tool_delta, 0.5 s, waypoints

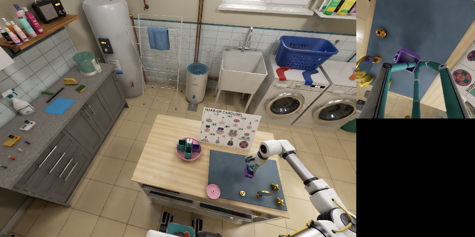R 478 1006 376, 0 100 1, 29 -1 96, 0, tips 0 -4 198, 4 5 198, -3 6 197. Base. Camera 1110, -1 78 63, 100 1 0

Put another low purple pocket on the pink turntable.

R627553459499500494573t500539478i456471467m543470468 B500500500
